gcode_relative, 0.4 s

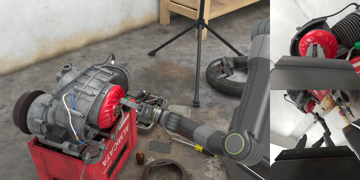R 456 -37 315, -21 95 23, -67 3 -74, 58. L 415 572 442, 85 49 20, 48 -57 -67, 13. Camera -333 1043 1117, 67 -47 -58, -60 -80 -4

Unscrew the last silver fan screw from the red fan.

T1 G91 G1 X0.0 Y0.1 Z0.0
T2 G91 G1 X-1.5 Y2.4 Z2.1 A-17.2 B-10.1 C-2.7 S8.3
